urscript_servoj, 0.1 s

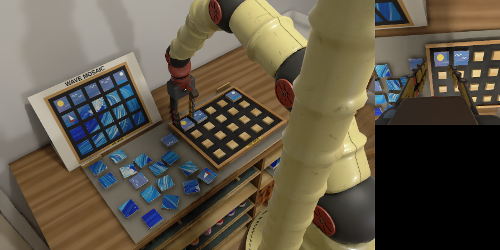R joints -8 40 27 71 -1 42 -9, 704 94 95, 0 -1 -100, 31 -95 1, 59. Torso joints 263. Base. Camera -159 341 940, 68 -20 -70, -33 -94 -5
servoj([-0.1408, 0.6925, 0.4765, 1.2376, -0.0110, 0.7258, -0.1620])
rq_move(140)
set_torso([0.263])
set_base([0.000, 0.000, 0.0000])

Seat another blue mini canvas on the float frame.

servoj([-0.2294, 0.6586, 0.5037, 1.2851, 0.0052, 0.6909, -0.0682])
set_base([0.000, 0.000, -0.0001])
